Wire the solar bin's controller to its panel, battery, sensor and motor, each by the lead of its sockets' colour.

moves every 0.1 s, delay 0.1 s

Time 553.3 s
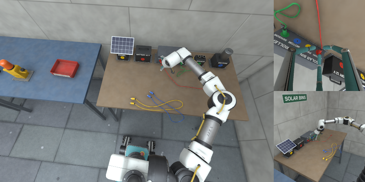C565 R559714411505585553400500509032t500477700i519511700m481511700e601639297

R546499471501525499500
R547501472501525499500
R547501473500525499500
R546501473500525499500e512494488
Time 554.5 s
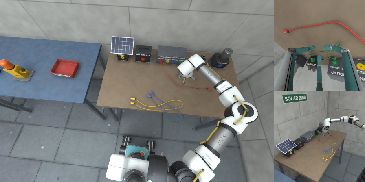C565 R606716385543583535437500577032t500477700i519511700m481511700e617638283

R544500477500522498500e511567489
R547500474501524498500e507562489
R549500474501525498500e503555489
R549501473501525498500e499548491
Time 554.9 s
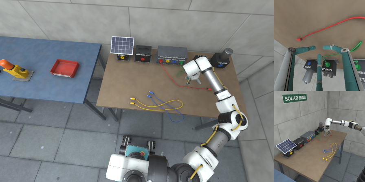C565 R620717377551583524457501590032t500477700i519511700m481511700e622659279

R549501474501525498500e497541493
R549503474501525498500e495535494
R550506475501524498500e494531496
R544511479501520498500e495526496
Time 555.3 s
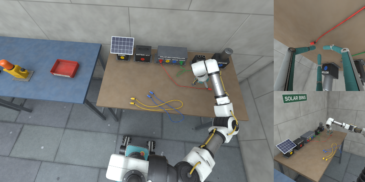C565 R640718367557582507487500599032t500477700i519511700m481511700e621673276

R535517484501515499500e496521496
R522515490e497514498
R511509495500504499500
hold
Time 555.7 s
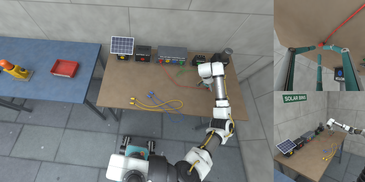C565 R651723361558581498504500600032t500477700i519511700m481511700e620681274

hold
hold
hold
R500498499 B500501500
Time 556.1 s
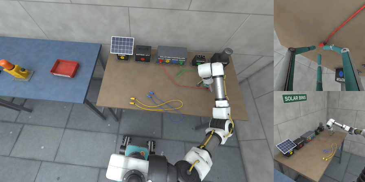C565 R652724361559581497505500600032t500477700i519511700m481511700e620681275

R501498499 B500503500
R503498498 B501504500
R504498497 B501506500
R507498497 B501507500
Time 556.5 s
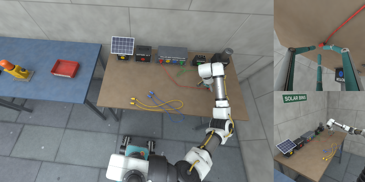C565 R652724361559581497504500600032t500477700i519511700m481511700e620681274

R509498496 B501509500
R510497495 B501510500
R512498495 B501511500
R513498494 B502512500
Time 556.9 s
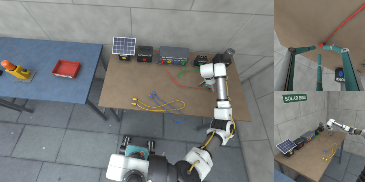C565 R655724360559581497505500600032t500477700i519511700m481511700e620681273

R515498494 B502513500
R516499494 B502514500
R517498493 B502515500
R518498492 B502516500
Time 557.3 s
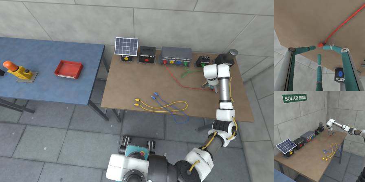C565 R660724359559581497504500600032t500477700i519511700m481511700e622680271

R519498493 B502516500
R519498492 B502517500
R520498492 B502517500
R520498492 B502517500
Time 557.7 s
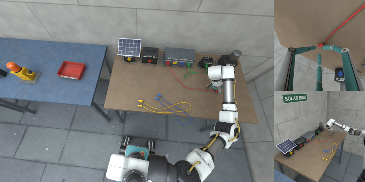C565 R666724357559581497505500600032t500477700i519511700m481511700e624680269

R519498492 B502516500
R519499493 B502516500
R519499493 B502516500
R518498493 B502516500
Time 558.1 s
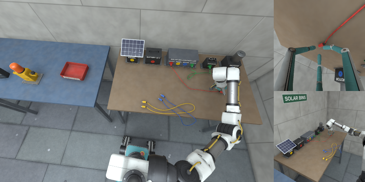C565 R674724354559581497505500600032t500477700i519511700m481511700e627679266

R517497493 B502515500
R516498493 B502514500
R515498494 B502512500
R514499494 B502511500
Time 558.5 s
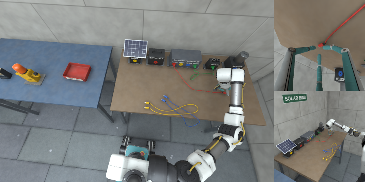C565 R680724352559581497505500600032t500477700i519511700m481511700e627678265

R513498495 B501510500
R511498495 B501510500
R509497495 B501508500
R507498496 B501507500
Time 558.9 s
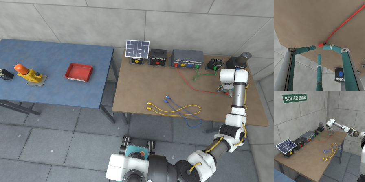C565 R684724351559581497505500600032t500477700i519511700m481511700e628677264

R506499497 B501505500
B501503500
R502498498
hold
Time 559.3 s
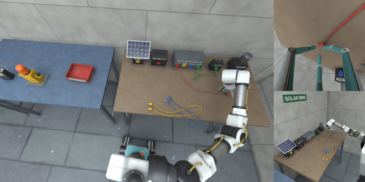C565 R687724350559581497504500600032t500477700i519511700m481511700e629677263

hold
R498498499
hold
hold
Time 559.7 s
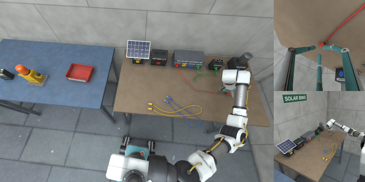C565 R688724350559581497504500600032t500477700i519511700m481511700e629677263

hold
R498500501500503500500t500503500i497498500m502499500
R497502502500507500500t500505499i494496498m506497498e493496515
R496506505500512500500t500514496i483490494m517490494e488491525
R495508507500516500500t500501500i500501500m500499500e483486533
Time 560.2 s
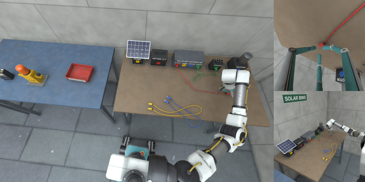C565 R687724350558581496507500600026t500480699i517510699m483510699e628676265

R495509508500519499500i505503502m495503502e478484539
R495509508500519499500t500493502e473488541
R496511505500515499500m497502501e475495534
R497514503500509500500
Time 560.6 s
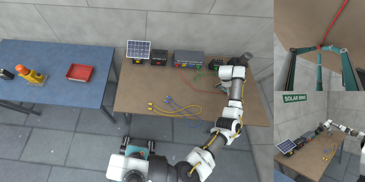C565 R686728352557581484527500596024t500482699i516509699m484509699e622672275

R498514500
R500512499
R500508498
Ri506502502
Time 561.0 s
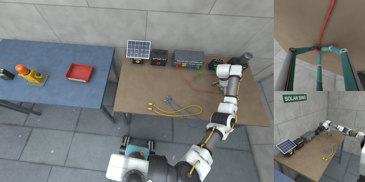C565 R686732353555581480534500594022t500481699i512508697m483510699e618672281

R501505496499500500500t500505500i502499503m505497500
Rt500510500m509495500
Rt500510500i503499503m504498500
Rt500504500i503498503m504497500
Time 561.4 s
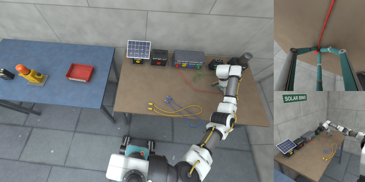C565 R686733354555581480534500594012t500486699i506506696m488507699e618672281

Rt500506497i497495499m510493496
hold
R501502497t500508498i497495499m511492496
Rt500509498i496495499m510492496
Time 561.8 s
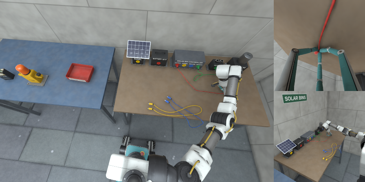C565 R686733353555581480534500594007t500488698i503505697m491507699e618672281

Rt500510497i495494498m511491495
Rt500511497i494493497m512490495
Rt500512496i493493496m513489494
Ri491492496m514488494
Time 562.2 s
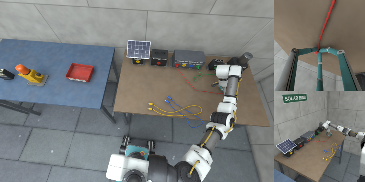C565 R686733353555581479535501594005t500489699i503505697m493508699e618672282

R500500498t500513495i490491495m515487493
R499491498t500515495i489491494m516487492
R497479498i487490494m516486492
R491464499501498499500t500517494i486489493m517486491
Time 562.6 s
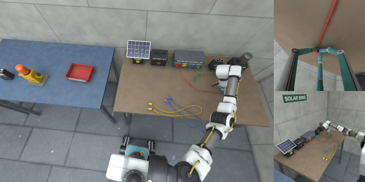C565 R686733353555581479535501594003t500489699i503505697m495507699e618672281

R483454501501495499500t500518493i485488492m518485490e511486491
R471453504501489500500t500519493i483488491m520484489e515486485
R459457507500484500500t500520492i482487490m521484488e516487482
R449462508500480500500t500521492i481486490m522483488e514495483
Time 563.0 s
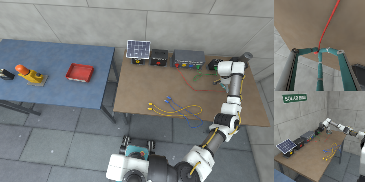C565 R682721354557581483530500596003t500490698i503504697m496507698e621669277

R442466509499477500500t500522491i480485489m523482487
R440468510499476501500t500523491i478485488m524481486
R440470511499476501500t500524490i477484487m525481485
R439472511500476501500t500525490i476483486m526480484
